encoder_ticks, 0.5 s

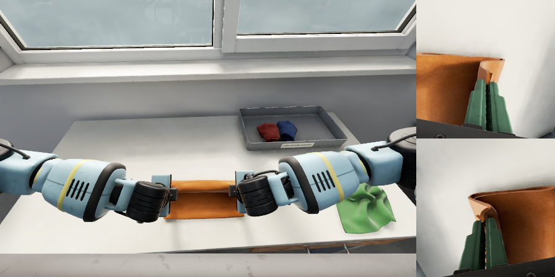R joints 97 31 -112 126 35 -80 17, 407 -104 846, 48 1 -88, -88 0 -48, 4. L joints 95 36 -113 128 -149 81 16, 401 134 839, 50 1 -87, 87 0 50, 3. Torso joints 463. Base. Head 0 48. Camera 156 0 1379, 67 0 -74, 0 -100 0
3151,2397,770,3476,2445,1134,2243,4,3129,2455,762,3505,349,2968,2229,3,463,0,0,2048,2048,2594

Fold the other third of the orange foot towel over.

3055,2368,695,3472,2247,1085,2333,0,3098,2394,629,3491,185,2991,2374,0,464,0,0,2048,2048,2593
